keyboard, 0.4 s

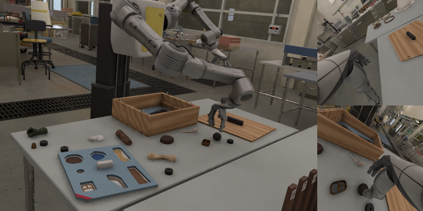R 313 461 1249, -2 100 3, -40 -3 92, 51, tips 13 17 134, 26 85 136, 6 85 136, -11 44 71. L 423 315 1876, 0 100 0, -90 0 44, 104, tips 9 10 133, 25 -112 135, 6 -113 135, -11 -113 131. Base. Camera 529, 3 30 95, 99 -10 0

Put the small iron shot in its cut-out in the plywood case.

R> d5 f7 s5 e1
